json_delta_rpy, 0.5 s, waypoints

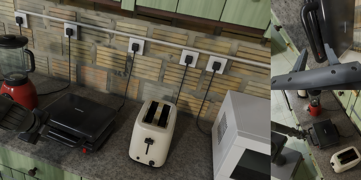R 405 245 959, 49 39 -78, 60 50 62, 50. Camera 341 -399 1538, 47 72 -50, 87 -47 14

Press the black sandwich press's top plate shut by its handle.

{"arm": {"position": {"x": -3.7, "y": -1.4, "z": 36.5}, "rotation": {"roll": -0.2, "pitch": 0.4, "yaw": 0.2}, "grip": 0.60}}
